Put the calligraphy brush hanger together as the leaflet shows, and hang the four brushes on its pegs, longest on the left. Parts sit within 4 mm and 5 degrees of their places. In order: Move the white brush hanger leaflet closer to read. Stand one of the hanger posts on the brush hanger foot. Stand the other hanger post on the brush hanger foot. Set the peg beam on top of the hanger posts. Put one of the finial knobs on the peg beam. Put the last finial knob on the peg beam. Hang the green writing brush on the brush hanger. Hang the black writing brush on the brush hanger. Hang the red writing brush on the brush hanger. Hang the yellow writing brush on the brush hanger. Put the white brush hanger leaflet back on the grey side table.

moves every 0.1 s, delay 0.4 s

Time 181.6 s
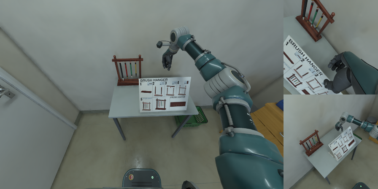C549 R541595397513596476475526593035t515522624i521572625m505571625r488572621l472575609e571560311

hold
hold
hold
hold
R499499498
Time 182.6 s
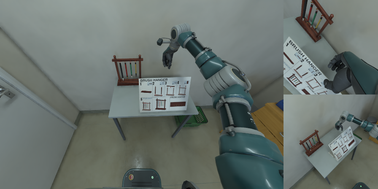C549 R541595397513596476475526593035t515522624i521572625m505571625r488572621l472575609e571560311

done
